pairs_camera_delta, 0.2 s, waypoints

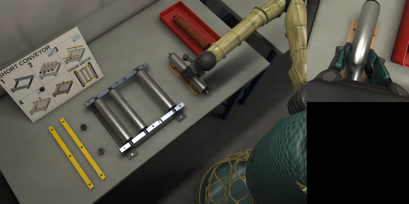R 178 -152 1522, -23 11 97, 78 -57 25, 47. Base. Camera 1371, -1 -41 -91

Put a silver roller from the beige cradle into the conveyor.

position x=+0 y=-9 z=-21 grip=-10 | base forward=+0 left=+0 turn_left=+0.0
